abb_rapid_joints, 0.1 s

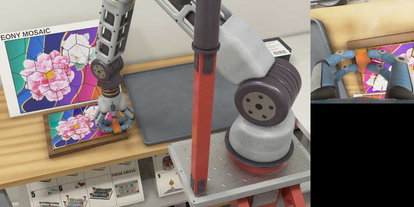R joints -44 45 117 1 18 -43, 568 334 29, -1 0 -100, 7 100 0, 25, tips 18 -22 130, 18 19 130, -18 19 130, -18 -18 130. Torso joints 516. Base. Camera -400 414 903, 76 -17 -63, -25 -97 -4
MoveAbsJ [-43.8,45.4,117.0,0.9,17.8,-43.2], vmax, fine, tool0;
g_MoveTo 24.9;
Set_thumb [18.3,-22.3,130.3];
Set_index [18.4,18.6,130.3];
Set_middle [-18.4,19.0,129.8];
Set_ring [-18.4,-18.4,130.0];
Set_torso [516.3];
Set_base [0.0,0.0,0.0];

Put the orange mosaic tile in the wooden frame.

MoveAbsJ [-43.9,45.9,116.5,0.9,17.8,-43.1], vmax, fine, tool0;
g_MoveTo 10.4;
Set_thumb [18.3,-18.3,128.3];
Set_index [18.4,12.6,127.3];
Set_middle [-18.4,13.9,127.8];
Set_ring [-18.4,-13.3,127.9];
Set_base [0.0,-0.1,0.0];
